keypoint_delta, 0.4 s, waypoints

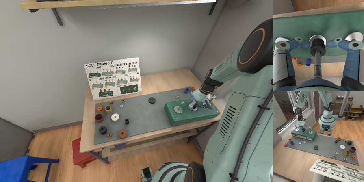R 394 612 394, 0 100 0, -91 0 40, 48, tips 0 -32 133, 28 16 132, -28 16 133. Base. Camera 1534, 0 76 65, 100 0 0

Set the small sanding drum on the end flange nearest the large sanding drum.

R495437500492499503506499497t500504500i496498501m504498500
